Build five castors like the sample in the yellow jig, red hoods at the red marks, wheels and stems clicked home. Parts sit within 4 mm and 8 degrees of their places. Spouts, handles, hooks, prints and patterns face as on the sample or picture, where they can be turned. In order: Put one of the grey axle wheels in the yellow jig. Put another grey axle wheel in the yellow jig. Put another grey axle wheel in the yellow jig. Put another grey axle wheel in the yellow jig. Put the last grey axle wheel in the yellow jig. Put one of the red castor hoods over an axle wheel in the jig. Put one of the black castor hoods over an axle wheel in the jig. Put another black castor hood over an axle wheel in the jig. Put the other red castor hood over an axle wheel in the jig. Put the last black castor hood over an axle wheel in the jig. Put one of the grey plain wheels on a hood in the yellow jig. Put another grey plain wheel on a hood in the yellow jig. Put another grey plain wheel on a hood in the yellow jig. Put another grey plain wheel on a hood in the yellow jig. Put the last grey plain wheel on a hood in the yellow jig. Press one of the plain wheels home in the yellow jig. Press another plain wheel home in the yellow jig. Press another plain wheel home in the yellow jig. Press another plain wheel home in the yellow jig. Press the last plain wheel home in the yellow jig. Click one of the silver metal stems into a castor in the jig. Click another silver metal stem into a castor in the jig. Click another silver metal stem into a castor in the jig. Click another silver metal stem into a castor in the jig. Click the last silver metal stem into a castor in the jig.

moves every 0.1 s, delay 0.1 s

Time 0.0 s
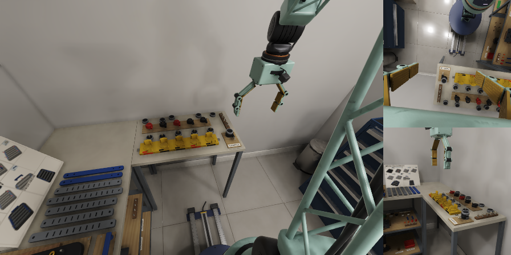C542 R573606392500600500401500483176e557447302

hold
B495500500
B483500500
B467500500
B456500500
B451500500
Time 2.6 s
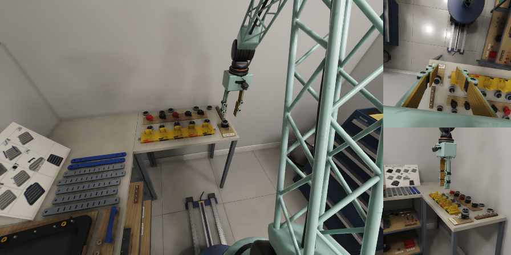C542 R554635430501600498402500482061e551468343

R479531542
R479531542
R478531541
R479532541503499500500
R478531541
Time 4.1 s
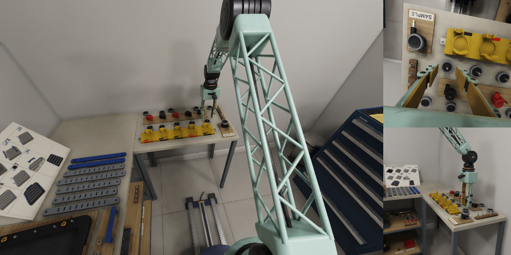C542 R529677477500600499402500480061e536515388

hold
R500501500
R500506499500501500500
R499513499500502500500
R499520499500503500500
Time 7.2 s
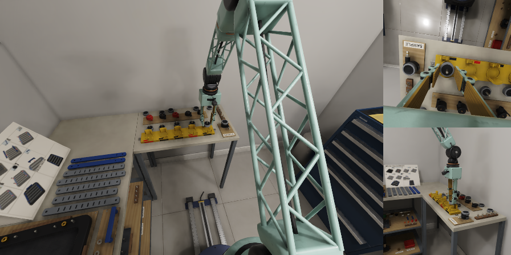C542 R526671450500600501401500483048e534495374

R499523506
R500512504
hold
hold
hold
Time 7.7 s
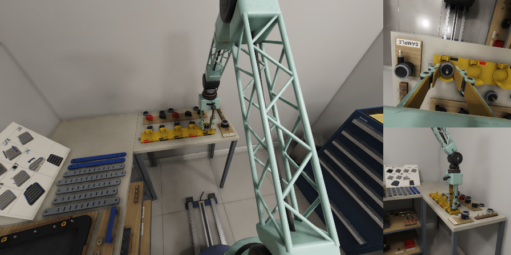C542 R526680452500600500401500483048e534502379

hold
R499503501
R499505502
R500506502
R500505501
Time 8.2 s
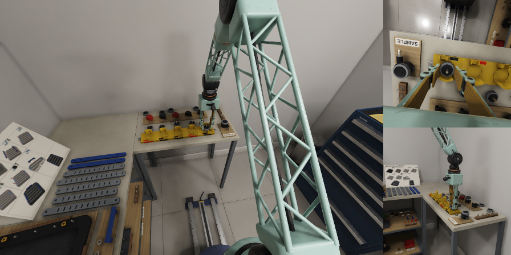C542 R525681452500600500401500483048e533503380

R500504500
R500504500
hold
hold
R500501500500500500513
hold
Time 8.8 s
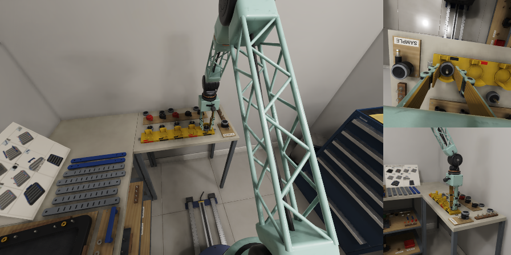C542 R525682453500600500401500483048e533504381

hold
hold
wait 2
R500492499
R499482500
R494472504
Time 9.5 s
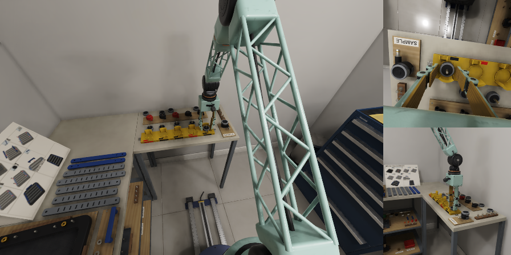C542 R525681452500600500401500483061e533502379

R487471510
R476479519
R466490526
R458499531
R458503531
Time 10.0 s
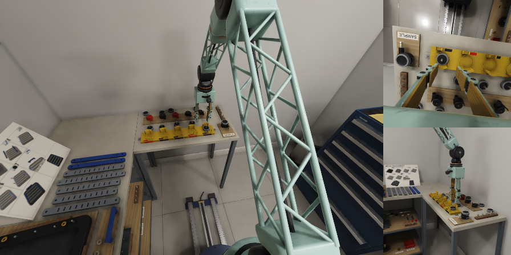C542 R516670459500600500401500483061e529501378

R464507527
R473513521
R483516513
R493515506
R499509501
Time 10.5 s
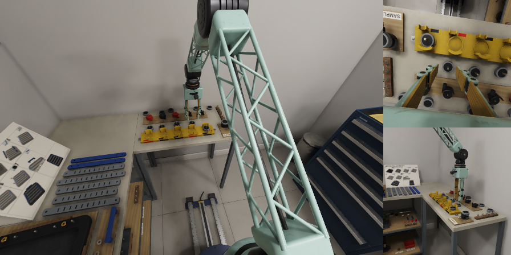C542 R500674471501600499401501483061e519513384

hold
hold
hold
R500507500
R500515500
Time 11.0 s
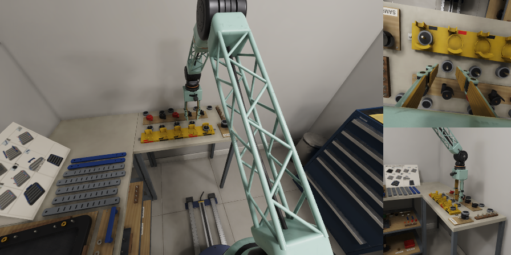C542 R500677472500600500401500483061e518514385

R500521500
R500521500
R499517500
R500512500
R500505500
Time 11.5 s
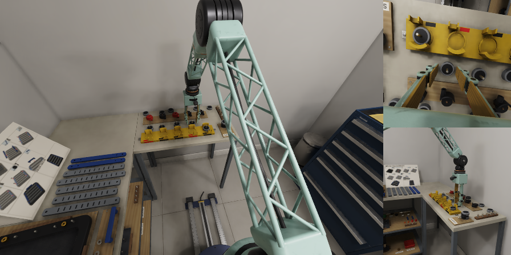C542 R500686472500600500401500483061e518519388

hold
hold
hold
R500499500500500500460
R500500500500500500460
R500500500500500500460
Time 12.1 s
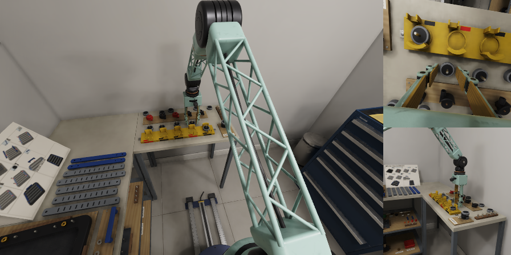C542 R500687472500600500401500483061e518520389

hold
R500500500500500500460
R500500500500500500490
R500498500500500500490
R500491500500500500490
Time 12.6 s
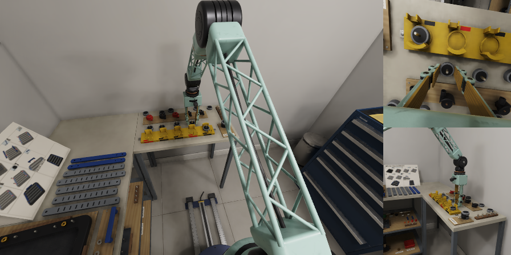C542 R500687472500600500401500483048e518520389

R500481499
R500467497
R500457493
R500459481
R501470468
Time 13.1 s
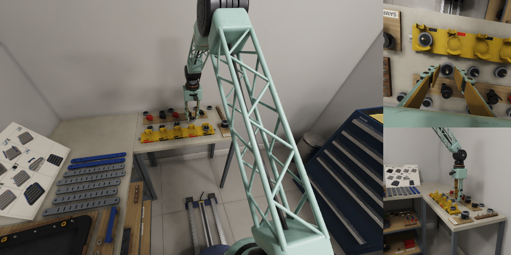C542 R500670468500600501401500483048e519508381

R501486456
R501495451
R501507456
R500514467
R500525484
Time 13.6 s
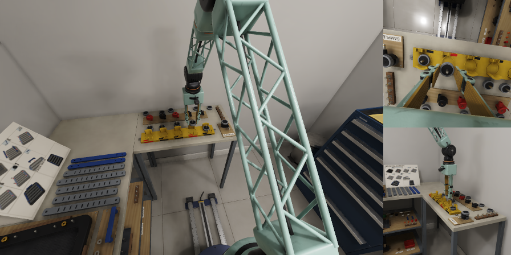C542 R500669447500600502401500483048e518495371

R499530498
R500526505
R500518505
R500507503
hold
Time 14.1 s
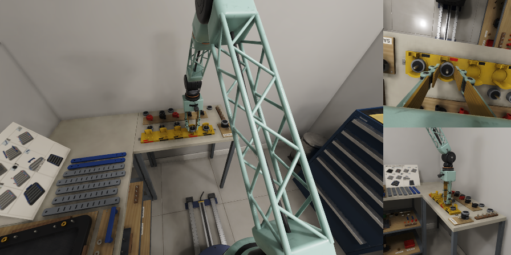C542 R500680447500600499401500483048e517502376

hold
hold
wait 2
R500502501
R500505502
R500506502
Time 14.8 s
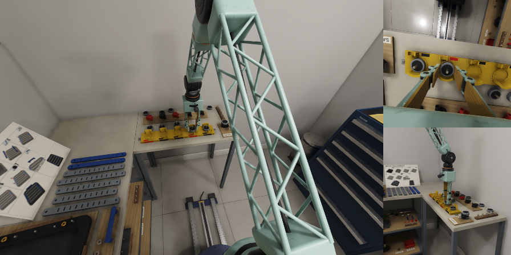C542 R500680448500600500401500483048e517503377

R500506501
R500504500
R500503500
R500501499
hold
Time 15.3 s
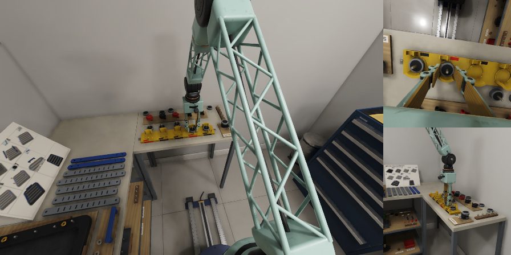C542 R500682448500600500401500483048e517504378

hold
R500501500
R500501500500500500513
hold
hold
hold
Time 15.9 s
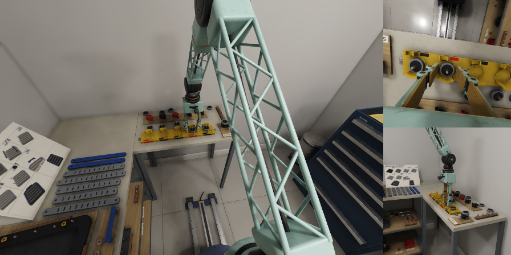C542 R500683448500600500401500483061e517504378

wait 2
R500491500
R499481501
R493471505
R484470511
R471480520
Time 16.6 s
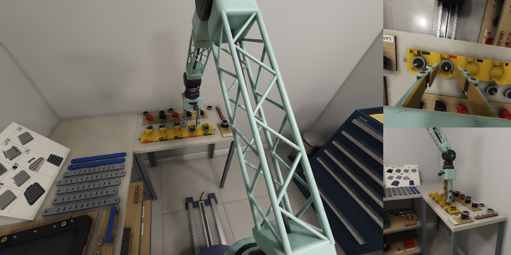C542 R497673450500600500401500483061e516499374

R460491527
R453500532
R453502532
R459507528
R467513522
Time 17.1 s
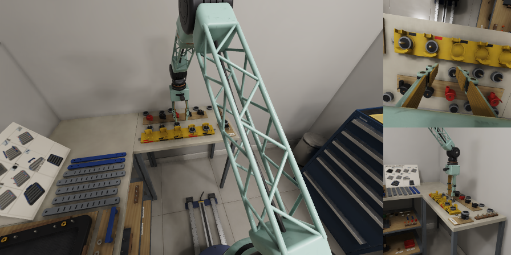C542 R476671465501600499401501483061e504511379

R480516513
R491516507
R498510502
hold
hold
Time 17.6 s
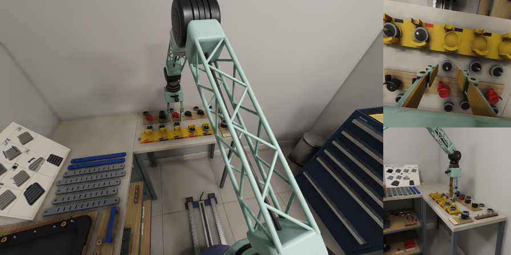C542 R470677468501600499401500483061e501518382

hold
R500508500
R500515501
R500521501
R500521500
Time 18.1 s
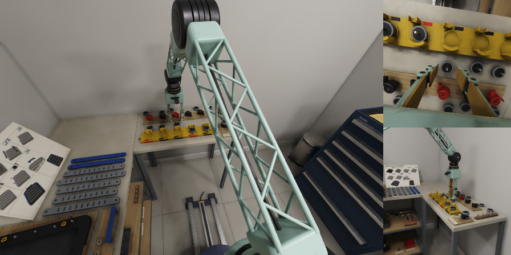C542 R470681469500600500401500483061e500519383

R500516499
R500512500
R500505500
hold
hold
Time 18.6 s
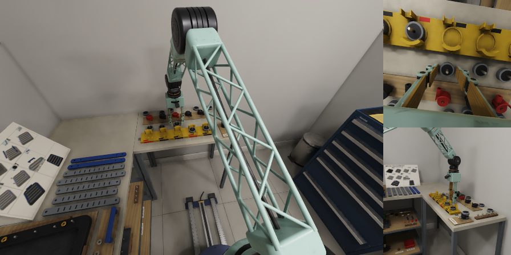C542 R470687468500600500401500483061e500524386

hold
R500500500500500500460
R500500500500500500460
R500500500500500500460
R500500500500500500460
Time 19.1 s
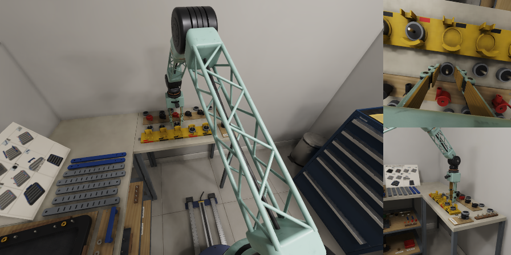C542 R470687468500600500401500483049e500523386

R500500500500500500490
R500500500500500500490
R500499500500500500490
R500491500
R500481500
R501465498
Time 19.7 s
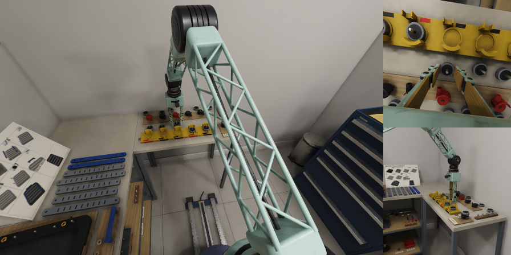C542 R470685468500600500401500483048e500523385

R502457493
R504458479
R505470465
R507486454
R508496450
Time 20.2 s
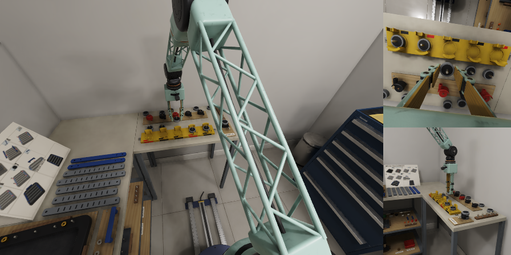C542 R472667458499600502401500483048e503506375

R507507455
R506514465
R503524483
R501530497
R499527505
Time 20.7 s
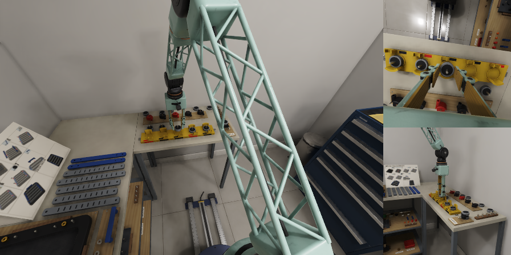C542 R475675442500600500401500483048e502500370

R499518505
R499508503
hold
hold
hold
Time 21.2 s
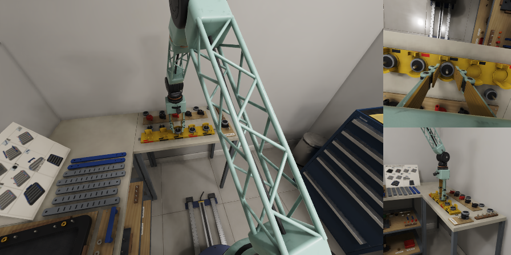C542 R474680443500600500401500483048e501504373

R500502501
R500505502
R500506502
R500505501
R500504500
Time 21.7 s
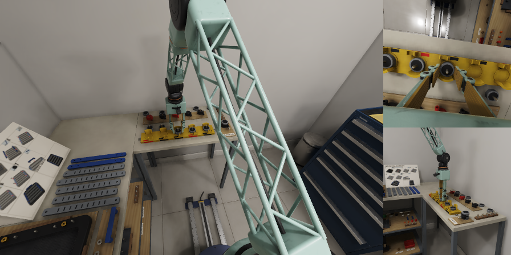C542 R474681444500600500401500483048e501505374

R500503500
hold
R500501500
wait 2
R500501500500500500513
hold
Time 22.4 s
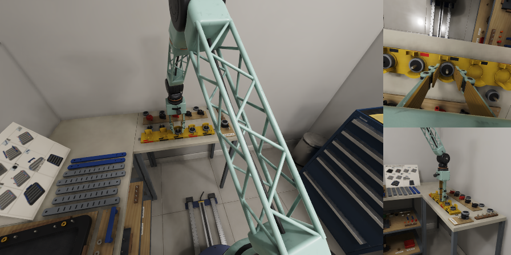C542 R474682444500600500401500483048e501506374

hold
hold
hold
hold
R500490500
R499480500
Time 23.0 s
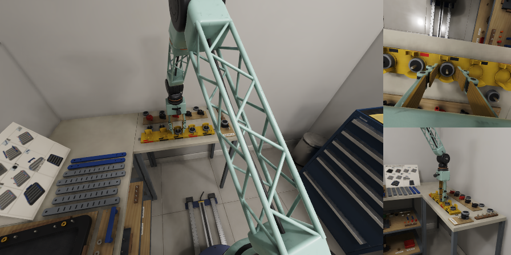C542 R474682443500600500401500483061e501505373

R492471503
R483472509
R469481517
R458491522
R450500526
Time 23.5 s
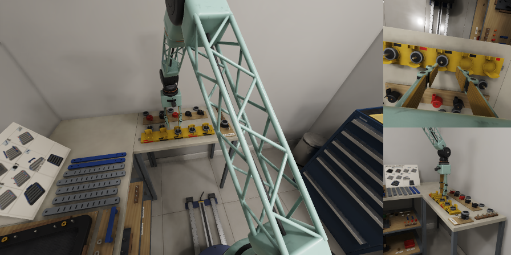C542 R463670450500600500401500483061e496504371

R450502526
R457508523
R466514518
R479516511
R490515505
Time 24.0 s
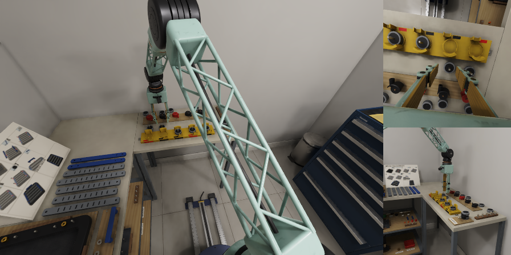C542 R444673459501600499401501483061e486517375

R498510502
hold
R500500500
hold
R500501500
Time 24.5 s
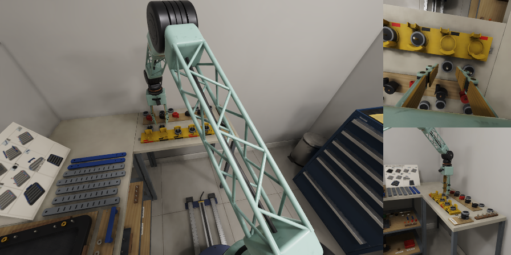C542 R443677460500600500401500483061e484520377

R500507500
R500514500
R500521500
R500521500
R500518500
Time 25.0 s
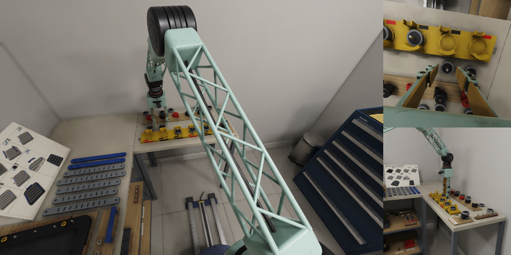C542 R443683460500600500401500483061e484523378

R499511500
R500505500
hold
hold
hold
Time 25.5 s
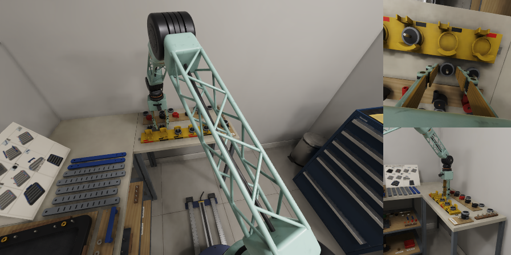C542 R443687460500600500401500483061e483526380

R500500500500500500460
R500500500500500500460
R500500500500500500460
R500500500500500500460
R500500500500500500490
R500500500500500500490
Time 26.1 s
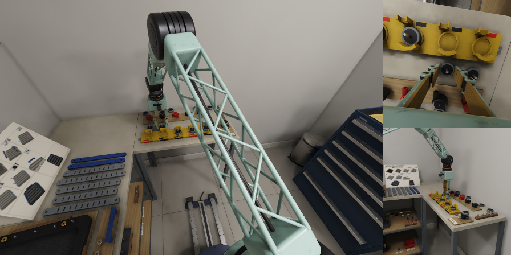C542 R443687460500600500401500483048e483526380

R500499500500500500490
R500492500
R500482499
R500467498
R501457494
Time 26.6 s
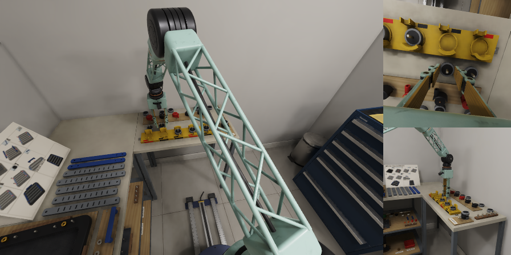C542 R443682460500600500401500483048e483524379

R505459483
R508469472
R511484460
R512494455
R511507460
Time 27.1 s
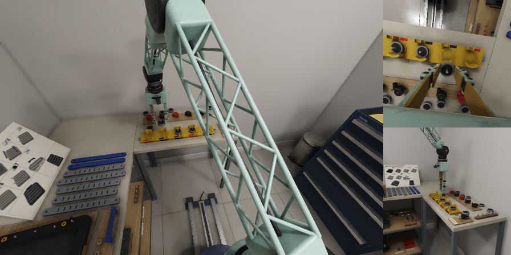C542 R446667447499600502401500483048e487506368

R508515471
R504525487
R500529499
R499526505
R499517505
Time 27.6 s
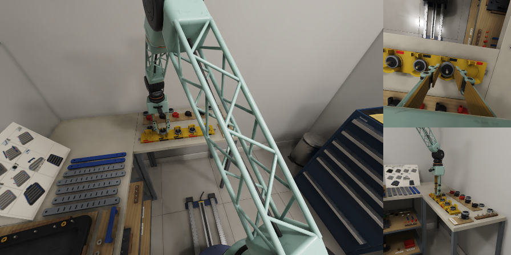C542 R449678438501600499401500483048e486506368

R499507503
hold
hold
hold
R500502501
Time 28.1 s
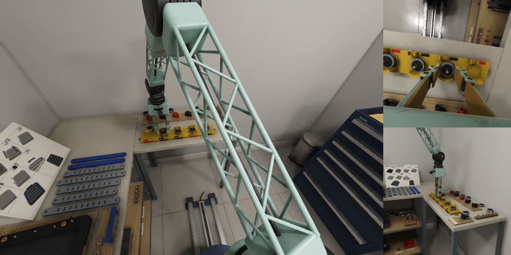C542 R448680439500600500401500483048e486508368

R500505502
R500506502
R500506501
R500504500
R500503500
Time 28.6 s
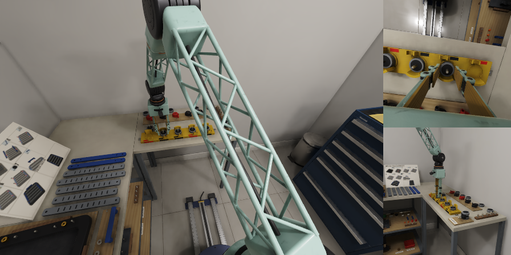C542 R448682439500600500401500483048e485509370

hold
R500501500
hold
hold
R500501500500500500513
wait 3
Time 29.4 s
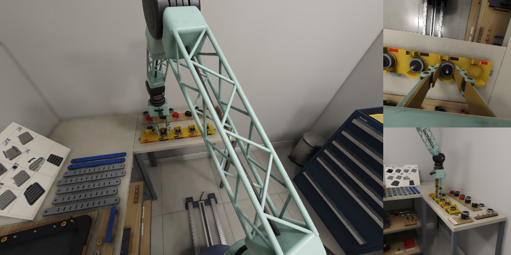C542 R448682439500600500401500483051e485510370

hold
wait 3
R500491500
R499482500
R493472503
R485471508
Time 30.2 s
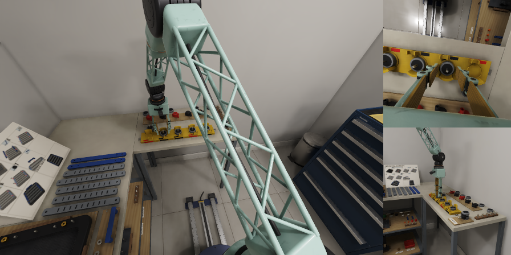C542 R448679439500600500401500483061e486507369

R472479516
R461490522
R454500526
R453502526
R460508523
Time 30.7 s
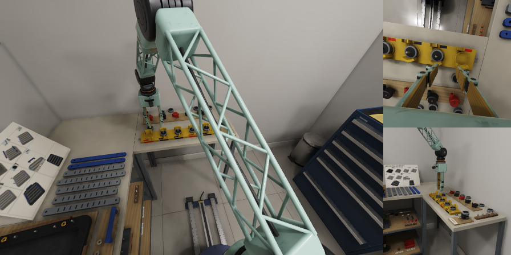C542 R433670448501600499401500483061e479512368

R468515518
R481516511
R492514505
R499509502
R500504500
